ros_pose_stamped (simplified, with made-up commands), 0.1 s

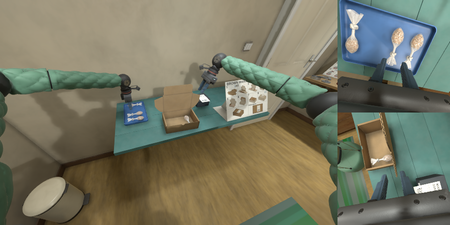R 885 -162 231, -13 39 -91, 95 30 -1, 31. L 825 359 98, 0 0 -100, -92 -40 0, 35. Base. Head 4 39. Camera 150 14 615, 77 6 -64, 8 -100 0
right_pose: {position: {x: 0.8847, y: -0.1622, z: 0.2314}, orientation: {x: -0.580, y: -0.787, z: -0.122, w: 0.171}}
right_gripper: {position: 0.0306}
left_pose: {position: {x: 0.8248, y: 0.3589, z: 0.0975}, orientation: {x: 0.838, y: -0.546, z: 0.001, w: 0.000}}
left_gripper: {position: 0.0350}
base: {forward: 0.0000, left: 0.0000, turn_left: 0.000}
head: {pan: 0.076, tilt: 0.678}

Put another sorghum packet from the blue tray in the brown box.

right_pose: {position: {x: 0.8847, y: -0.1624, z: 0.2318}, orientation: {x: -0.580, y: -0.787, z: -0.122, w: 0.171}}
left_pose: {position: {x: 0.8246, y: 0.3596, z: 0.0844}, orientation: {x: 0.838, y: -0.546, z: 0.001, w: 0.000}}
base: {forward: 0.0000, left: -0.0001, turn_left: 0.000}
